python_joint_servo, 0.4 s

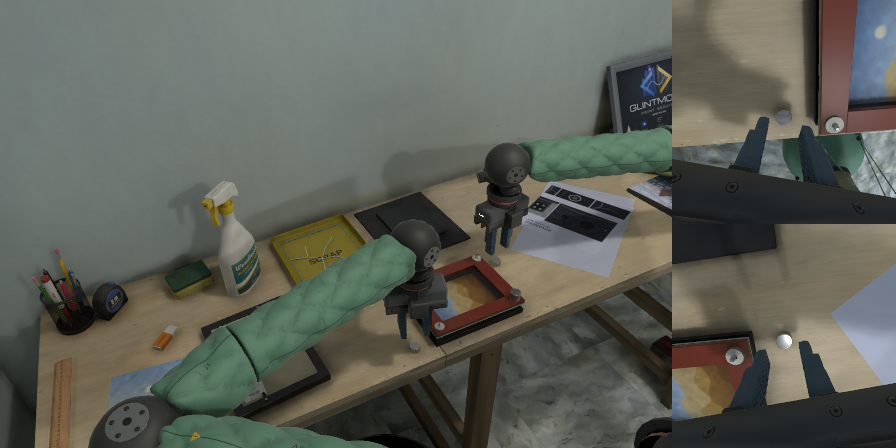R joints 87 41 -84 115 89 -94 -111, 684 -97 56, 0 0 -100, 8 -100 0, 33. L joints 92 56 -90 133 92 -90 56, 562 193 56, 0 -1 -100, -35 -94 1, 33. Torso joints 452. Camera -35 563 844, 75 -29 -60, -42 -90 -9
right.servo_j([1.517, 0.710, -1.470, 2.008, 1.555, -1.644, -1.931])
right.gripper.move(0.033)
left.servo_j([1.612, 0.980, -1.575, 2.317, 1.602, -1.570, 0.982])
left.gripper.move(0.033)
torso.move(0.452)

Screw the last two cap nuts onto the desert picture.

right.servo_j([1.502, 0.709, -1.477, 2.007, 1.538, -1.635, -1.987])
left.servo_j([1.595, 0.978, -1.586, 2.320, 1.574, -1.561, 1.046])
